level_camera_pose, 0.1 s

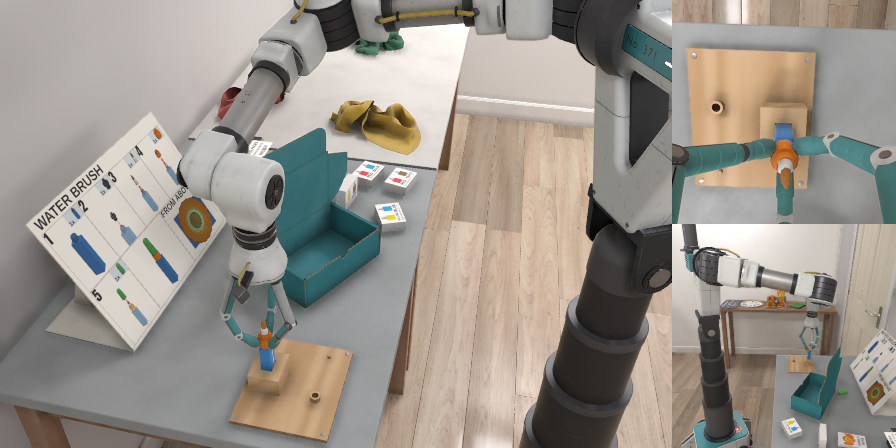R -113 789 750, 0 100 0, -75 0 66, 16, tips 0 -14 198, 13 7 199, -13 9 199. Base. Camera 893, 0 60 80, 100 0 0
R472697437500600500425500566016t500500500i500500500m500500500 B500500500

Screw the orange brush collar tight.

R472697438500600500436500577030t500526489i464480481m536479481
